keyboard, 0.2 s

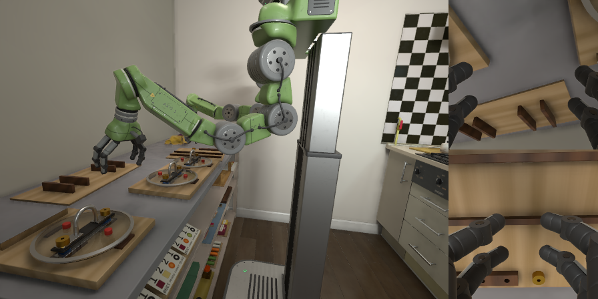R -194 252 1361, 1 100 -1, -100 1 9, 32, tips 18 -24 147, 18 24 147, -18 24 147, -18 -23 147. L -320 194 643, -28 94 20, -57 0 -82, 96, tips 18 56 146, 18 -56 146, -18 -55 147, -18 56 147. Base. Camera 344, 1 22 98, 100 -3 0

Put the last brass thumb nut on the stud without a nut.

R> a7 f8 w39 e8
